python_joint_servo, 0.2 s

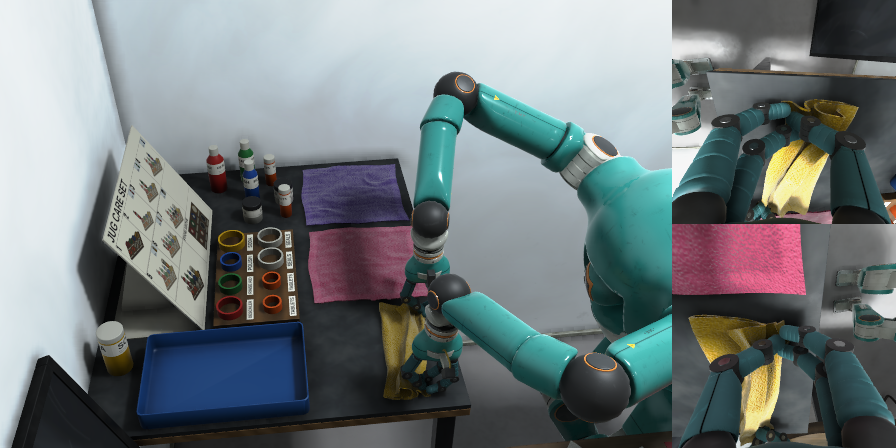R joints 148 56 -115 108 -67 63 74, 487 -90 17, 0 1 -100, -100 6 0, 0, tips 0 -8 142, 12 3 143, -12 -2 144. L joints 127 60 -89 105 -85 77 68, 534 106 14, 10 -2 -99, 99 -7 10, 0, tips 0 11 140, 12 -1 139, -12 20 135. Torso joints 305. Base. Camera 828 978 1110, -12 -78 -61, -99 17 -3
right.servo_j([2.579, 0.969, -2.004, 1.884, -1.171, 1.096, 1.291])
right.gripper.move(0.000)
right.move_thumb(0.000, -0.008, 0.142)
right.move_index(0.012, 0.003, 0.143)
right.move_middle(-0.012, -0.002, 0.144)
left.servo_j([2.222, 1.053, -1.560, 1.824, -1.483, 1.342, 1.182])
left.gripper.move(0.000)
left.move_thumb(0.000, 0.011, 0.140)
left.move_index(0.012, -0.001, 0.139)
left.move_middle(-0.012, 0.020, 0.135)
torso.move(0.305)
base.move(0.000, 0.000, 0.000)

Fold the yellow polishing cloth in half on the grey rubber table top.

right.servo_j([2.578, 0.969, -2.004, 1.884, -1.171, 1.096, 1.290])
right.move_thumb(0.000, 0.017, 0.126)
right.move_index(0.012, -0.011, 0.135)
right.move_middle(-0.012, -0.021, 0.132)
left.gripper.move(0.013)
left.move_thumb(0.000, 0.043, 0.146)
left.move_index(0.012, -0.001, 0.137)
left.move_middle(-0.012, 0.022, 0.132)
